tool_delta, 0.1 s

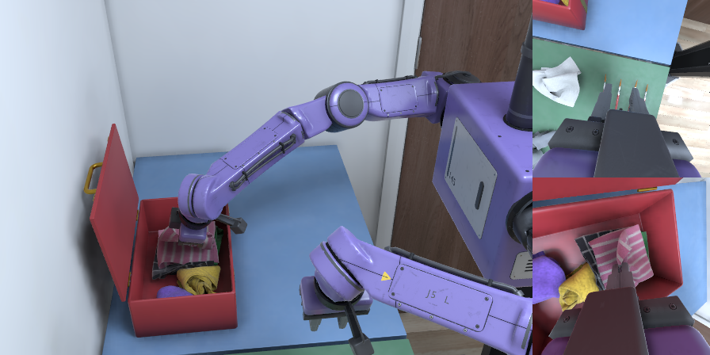R -183 799 933, -27 85 45, 3 -46 89, 4. L 84 700 617, -4 93 38, 99 0 10, 34. Base. Camera 890, -1 57 82, 100 2 0

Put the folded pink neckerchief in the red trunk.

R497484514506500501498 L501500500 B500500500
